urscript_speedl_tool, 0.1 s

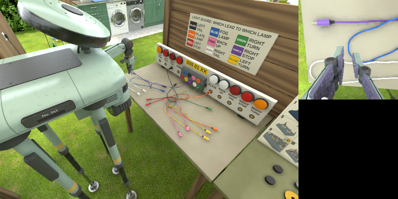R -164 666 1074, 2 100 2, 66 0 -75, 16. Base. Camera 1559, -1 68 73, 100 1 0

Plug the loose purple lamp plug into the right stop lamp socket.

speedl(in_tool([-0.007, 0.004, 0.059, 0.00, 0.00, 0.00]), a=5)
rq_move(221)
set_base([0.000, 0.000, 0.00])
